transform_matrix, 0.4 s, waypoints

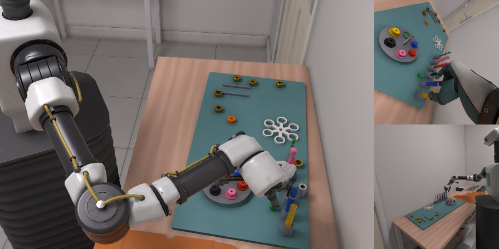R 477 -491 133, 26 -20 -94, 58 81 -1, 24, tips 15 20 124, 15 74 126, 6 43 74, -10 40 66, -21 39 59. Base. Camera 29 -974 970, 28 66 -69, 92 -39 0
matrix: -0.768 0.585 0.263 0.477 0.551 0.811 -0.196 -0.491 -0.328 -0.006 -0.945 0.133; gripper: 0.024; thumb: 0.015 0.020 0.124; index: 0.015 0.074 0.126; middle: 0.006 0.043 0.074; ring: -0.010 0.040 0.066; little: -0.021 0.039 0.059
base: 0.000 0.000 0.000

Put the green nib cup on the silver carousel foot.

matrix: -0.735 0.507 0.450 0.505 0.434 0.862 -0.263 -0.452 -0.521 0.002 -0.854 0.072; thumb: 0.015 0.019 0.124; middle: 0.006 0.044 0.073
